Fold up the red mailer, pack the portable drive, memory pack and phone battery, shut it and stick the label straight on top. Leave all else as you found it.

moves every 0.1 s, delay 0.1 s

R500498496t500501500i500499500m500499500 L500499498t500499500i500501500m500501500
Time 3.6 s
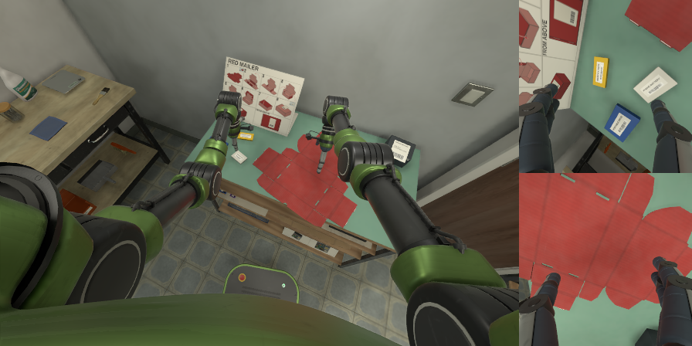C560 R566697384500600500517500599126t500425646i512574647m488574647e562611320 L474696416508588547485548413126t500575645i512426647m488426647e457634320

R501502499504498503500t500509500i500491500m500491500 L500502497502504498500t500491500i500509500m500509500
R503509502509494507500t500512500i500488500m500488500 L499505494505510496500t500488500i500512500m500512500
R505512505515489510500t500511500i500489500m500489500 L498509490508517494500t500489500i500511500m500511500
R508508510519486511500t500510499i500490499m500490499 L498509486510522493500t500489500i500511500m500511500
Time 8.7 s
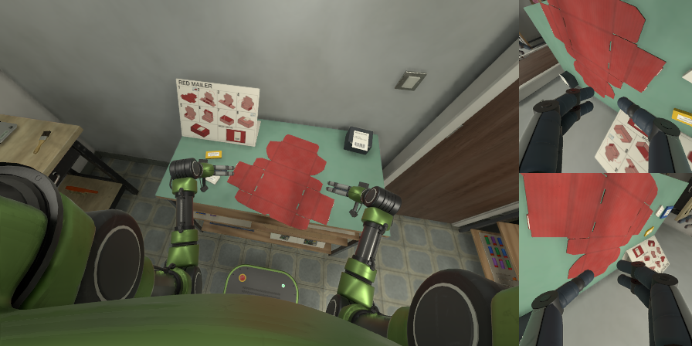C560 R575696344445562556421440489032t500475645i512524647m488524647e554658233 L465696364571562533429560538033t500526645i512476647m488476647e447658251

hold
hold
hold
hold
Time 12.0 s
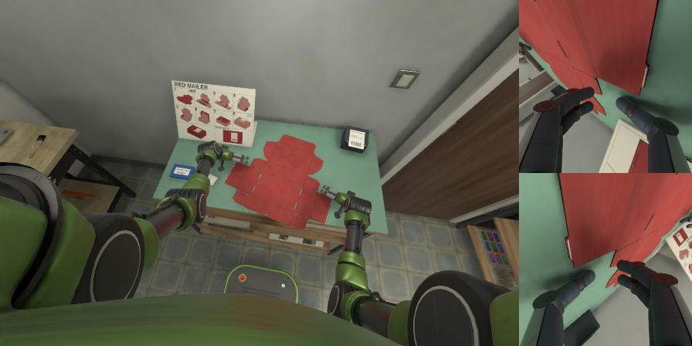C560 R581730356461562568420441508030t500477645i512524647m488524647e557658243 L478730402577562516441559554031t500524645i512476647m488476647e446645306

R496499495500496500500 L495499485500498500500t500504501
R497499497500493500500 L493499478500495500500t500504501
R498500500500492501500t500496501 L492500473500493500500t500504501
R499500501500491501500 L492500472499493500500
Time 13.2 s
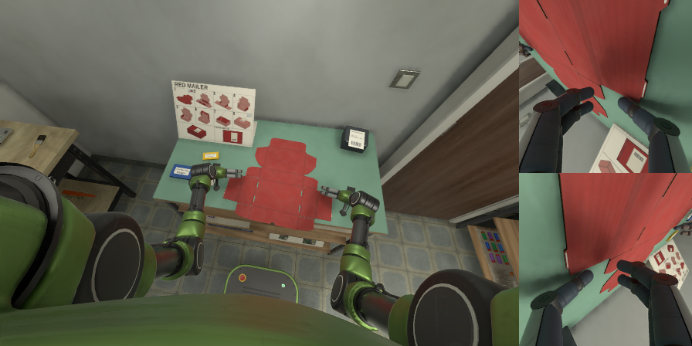C560 R578729357444562555421441485033t500474645i512524647m488524647e560658249 L470729380572562531431559541033t500526646i512476647m488476647e445657274

R499500494 L492501474500493500500
R498501493500499500500t500498501 L493501475500494500500
R498501492 L495500478
R498500493 L497500482
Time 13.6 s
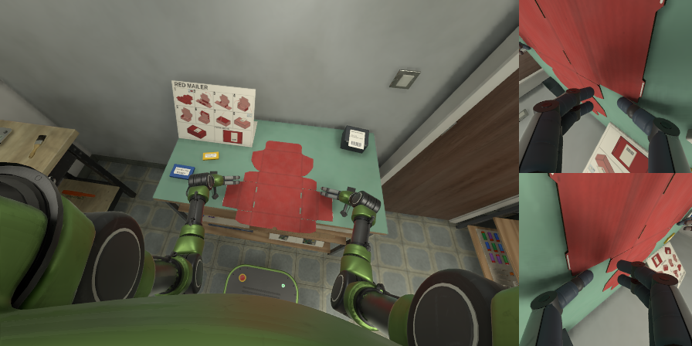C560 R578729355442562553421441484033t500474645i512524647m488524647e560658249 L467729371569562537428559536033t500525645i512476647m488476647e446658263

R499500495 L499500489t500502501
hold
hold
hold
B496500500
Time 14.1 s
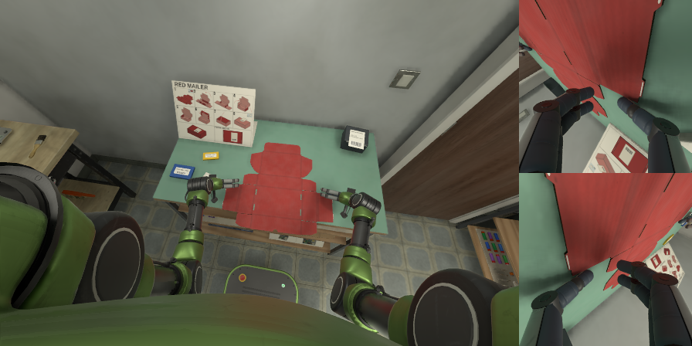C560 R578729354442562553421441484033t500474646i512524647m488524647e559658248 L467729368569562538427559535033t500526646i512476647m488476647e446659258

Rt500498500 B488500500
B480500500
B481500500
hold
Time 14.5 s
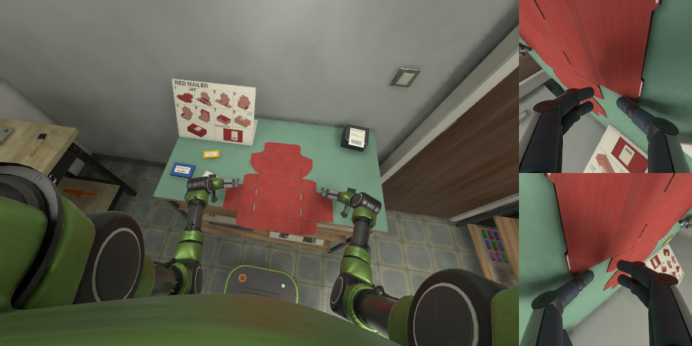C560 R578729353442562553421441484032t500475645i512524647m488524647e559658246 L467729367569562537427559535032t500524646i512476647m488476647e446658256

Rt500498501 Lt500503500
Rt500501500 Lt500501500
Lt500499500
Lt500499500
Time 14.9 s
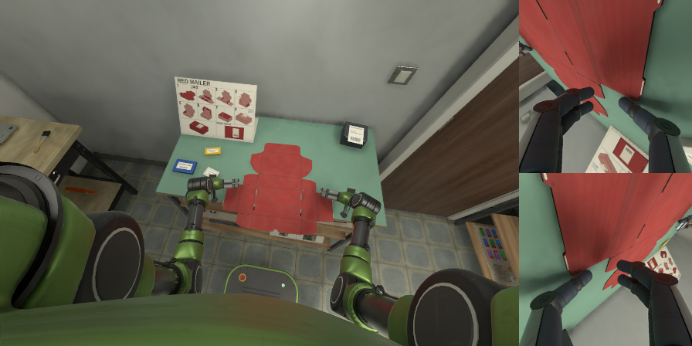C560 R578729355442562553421441484034t500473646i512524647m488524647e560658250 L467729369569562538428559535034t500527646i512476647m488476647e446659260

Rt500499500 Lt500501500
hold
Rt500498501
R500500499 Lt500502500
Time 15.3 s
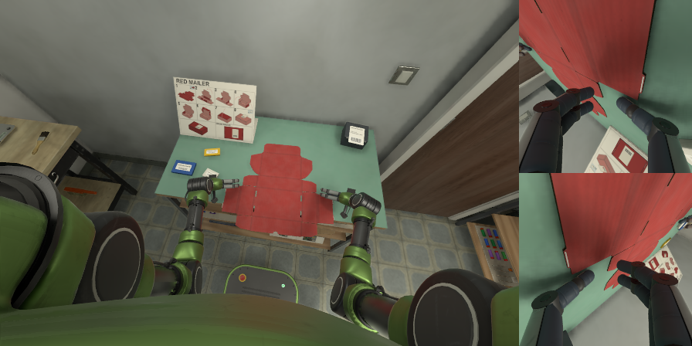C560 R578729354442562553421440484032t500475645i512524647m488524647e559658248 L467729368569562537427559535032t500525645i512476647m488476647e446659258

Lt500501500
hold
Rt500499500
R499497498t500502500i500499500m500499500 L500498499t500509501i500493500m500493500
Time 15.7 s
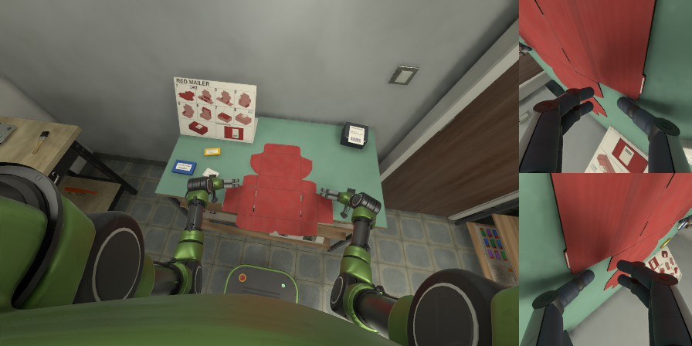C560 R578729354442562553421440484032t500476646i512524647m488524647e559658248 L467729368569562537427559535032t500525645i512476647m488476647e446659258

R497491497501501499500t500511497i500491498m500491498 L502495500t500514501i500490500m500490500
R490486492501502498500t500523491i500483494m500483494 L504492502t500515500
R474487482503504496500t500530484i500475490m500475490 L505491503t500514500
R459490472503505494500t500494503i500503502m500503502 L505491504
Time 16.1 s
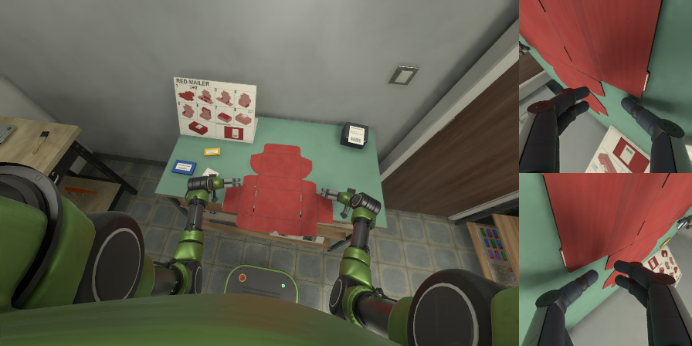C560 R577727353443562554420441485015t500485643i512517645m488517645e558658245 L467728368569562537427559535049t500534646i512468647m488468647e446659258

R450493466504506493500 L505492506
R447493465505506493500t500481509 L506493510500500499500t500497500
R447494465505506493500 L508495516500501499500t500494500
R448495465505506494500 L510498522500502499500t500494500
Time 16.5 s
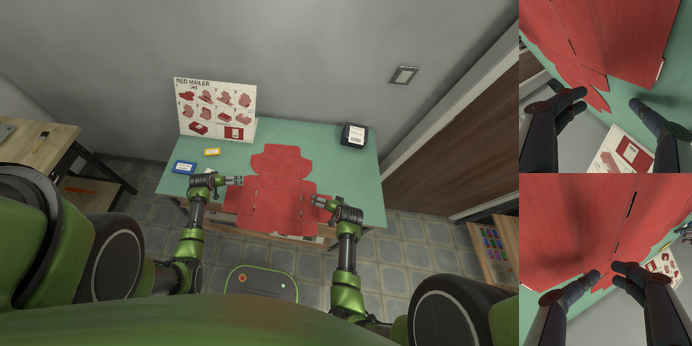C560 R564724344451565559416448488015t500484644i512516646m488516646e552658226 L469725370569562537427559535059t500542645i512466647m488466647e446658260

R449495465505506494500 L511500525500503499500t500496500
R449495465505506494500 L510500526
R449494465505506494500 L510500526500502500500
R451495466505506494500 L510500525500502500500
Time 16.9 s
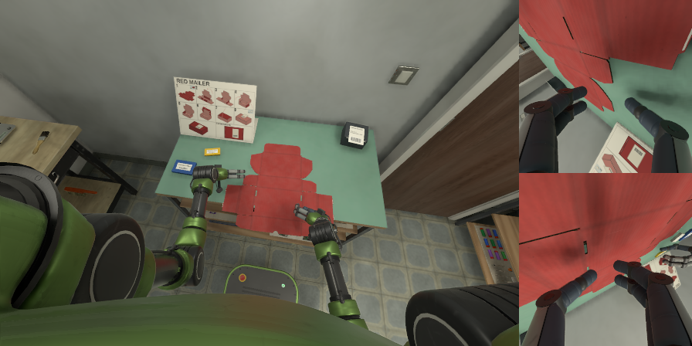C560 R543723331463565566410457492023t500479646i512520647m488520647e559654210 L473725379571561535429560537053t500536645i512466647m488466647e446658269

R458501469504505495500 L510500525500503500500
R467509473503503496500 L510500525
R479519478502502498500 L509500525500502499500
R489525483 L509500525500502499500
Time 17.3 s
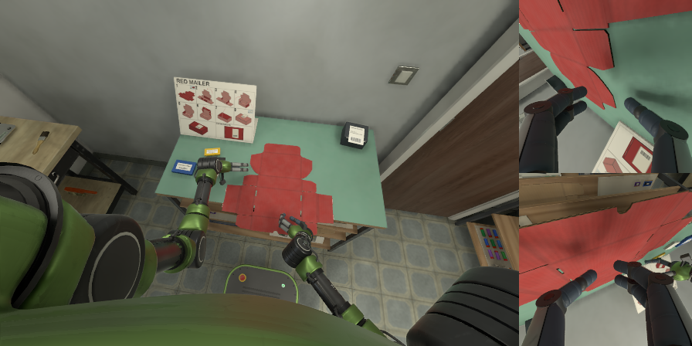C560 R528723320473564572407464496023t500479646i512520647m488520647e574653213 L477725389572561533431561539053t500536645i512466647m488466647e447656280

R496522490 L509499525500503499500
R499517494 L509499522
R500512497 L506499513
R500509498 L507500504
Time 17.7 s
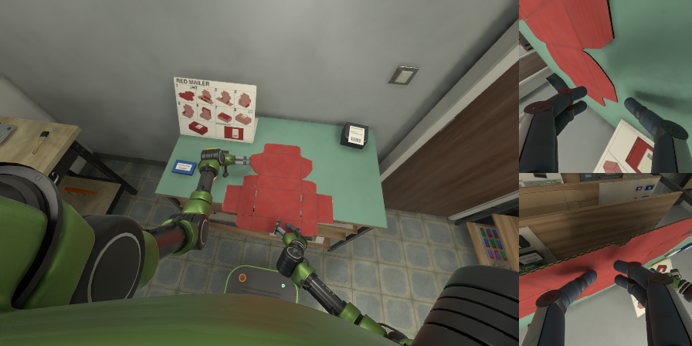C560 R525730316474563573407465497023t500479646i512520647m488520647e576653216 L480725397574560531433562541053t500536645i512466647m488466647e448652291

R500506499 L516499498
L528499495
Rt500499500 L535499494
R500500499 L537499494
